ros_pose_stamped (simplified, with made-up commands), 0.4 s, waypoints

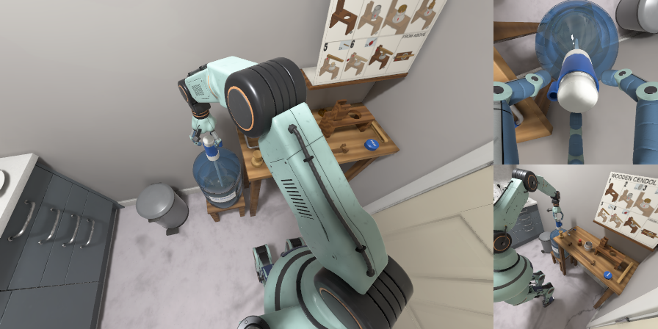R 539 260 87, -1 0 -100, 77 64 -1, 68, tips 0 -42 146, 37 21 146, -36 21 146. Base. Camera 40 196 685, 50 -10 -86, -20 -98 0
pose: {position: {x: 0.5387, y: 0.2596, z: 0.0868}, orientation: {x: -0.426, y: -0.905, z: 0.002, w: 0.005}}
gripper: {position: 0.0684}
thumb: {thumb_x: 0.0000, thumb_y: -0.0422, thumb_z: 0.1461}
index: {index_x: 0.0369, index_y: 0.0212, index_z: 0.1464}
middle: {middle_x: -0.0361, middle_y: 0.0211, middle_z: 0.1462}
base: {forward: 0.0000, left: 0.0000, turn_left: 0.000}

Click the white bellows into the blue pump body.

pose: {position: {x: 0.5388, y: 0.2597, z: 0.0820}, orientation: {x: -0.426, y: -0.905, z: 0.002, w: 0.004}}
gripper: {position: 0.0740}
thumb: {thumb_x: 0.0000, thumb_y: -0.0449, thumb_z: 0.1460}
index: {index_x: 0.0389, index_y: 0.0222, index_z: 0.1464}
middle: {middle_x: -0.0391, middle_y: 0.0227, middle_z: 0.1461}
base: {forward: -0.0001, left: 0.0001, turn_left: 0.000}
